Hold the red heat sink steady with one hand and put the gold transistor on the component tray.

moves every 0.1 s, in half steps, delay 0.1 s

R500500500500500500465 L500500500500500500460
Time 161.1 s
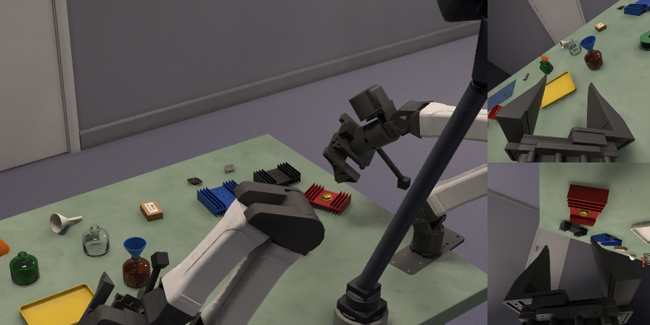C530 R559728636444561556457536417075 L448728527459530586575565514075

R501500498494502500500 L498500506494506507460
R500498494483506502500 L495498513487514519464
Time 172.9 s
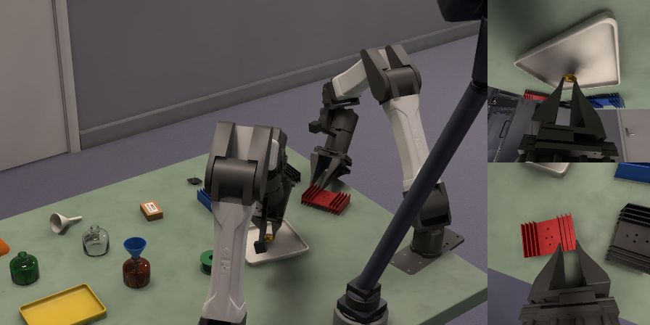C530 R547750647464577447415497553025 L519748600515584552405498530018

hold
hold
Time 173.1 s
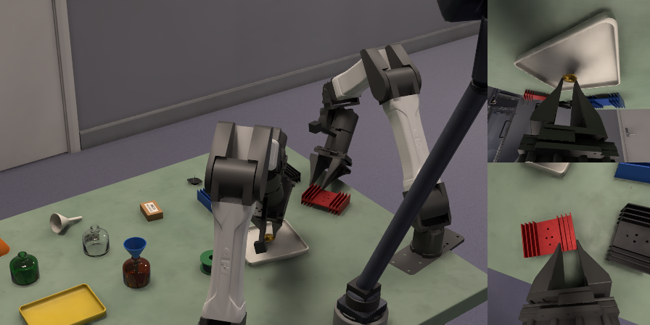C530 R547750647464577447415497553044 L519748600515584552405498530043

L488524499
R493508496 L488518497
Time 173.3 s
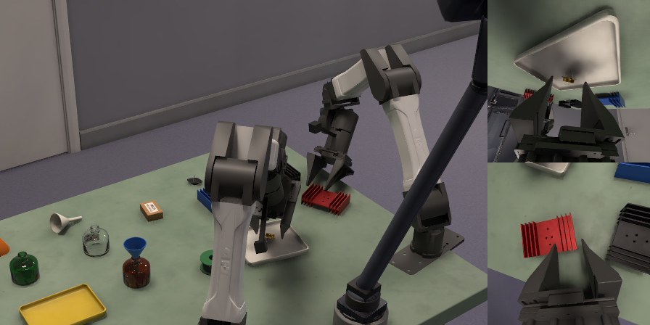C530 R547750647464577447415497553044 L519747600515584552405498530054

R492488500499502502500 L487490495
R489464501501502502500 L486458490
R492452500 L483430477
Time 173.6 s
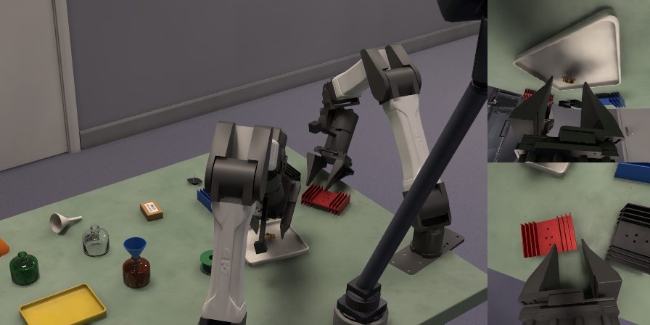C530 R547750647464577447415497553044 L519747600515584552405498530054

R494442500 L480402466497500505500
R504428516512498503500 L478372465501500502500
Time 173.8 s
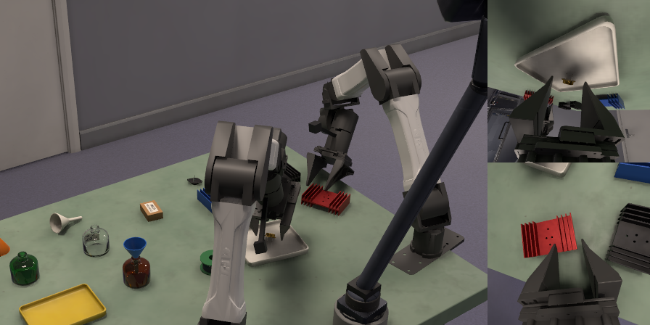C530 R547750647464577447415497553044 L518747599514585550405498530054

R515418537522496504500 L480356466506500502500
R521426561526496505500 L486366474509502498500
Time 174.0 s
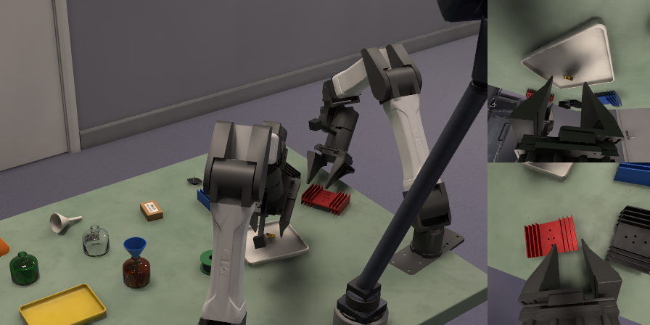C530 R547746647464577447415497553044 L518739596514586550405498530054

R524440576526496505500 L491392479509504496500
R525456579524498504500 L494430482
